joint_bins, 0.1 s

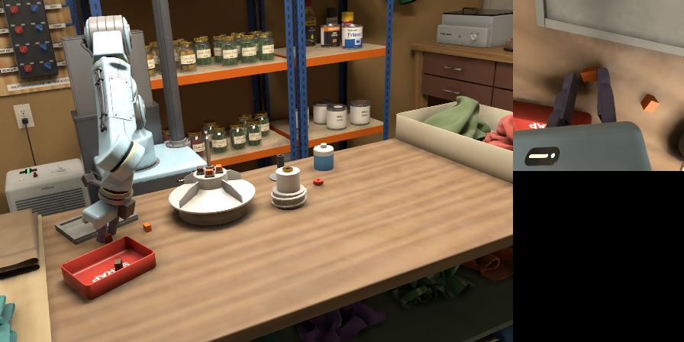R joints 10 46 -1 91 -36 66 -59, 568 -148 24, -25 -22 -94, -66 75 0, 27. Torso joints 449. Base. Camera 1591 -224 521, -86 37 -37, 42 91 -6

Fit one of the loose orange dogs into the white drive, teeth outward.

128 128 128 127 128 129 129 94 128 128 128 128
